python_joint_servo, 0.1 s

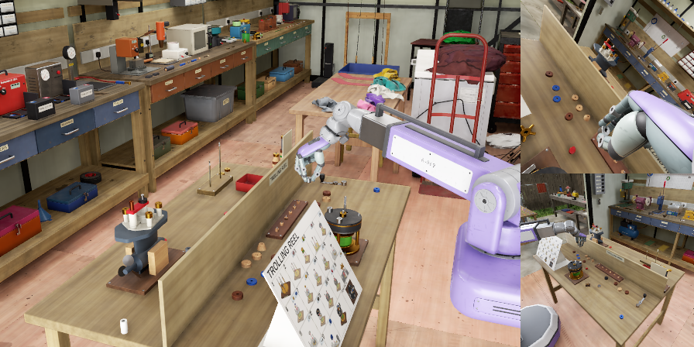R joints 36 96 86 31 -75 -58, 608 -274 258, 0 0 -100, 94 34 0, 9, tips 14 34 121, 23 57 122, 5 58 123, -8 29 64, -17 31 56. Torso joints 701. Base. Camera 159 1316 907, 33 -87 -36, -93 -36 0
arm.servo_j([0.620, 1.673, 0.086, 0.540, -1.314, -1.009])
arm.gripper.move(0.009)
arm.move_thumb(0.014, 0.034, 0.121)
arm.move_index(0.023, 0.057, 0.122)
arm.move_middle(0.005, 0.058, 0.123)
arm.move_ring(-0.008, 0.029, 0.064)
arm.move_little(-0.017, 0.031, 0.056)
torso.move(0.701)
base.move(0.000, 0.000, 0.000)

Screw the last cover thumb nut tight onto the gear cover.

arm.gripper.move(0.000)
arm.move_thumb(0.015, 0.044, 0.118)
arm.move_index(0.022, 0.052, 0.121)
arm.move_middle(0.005, 0.052, 0.120)
arm.move_ring(-0.008, 0.029, 0.063)
arm.move_little(-0.016, 0.031, 0.057)
base.move(-0.024, 0.038, 0.000)
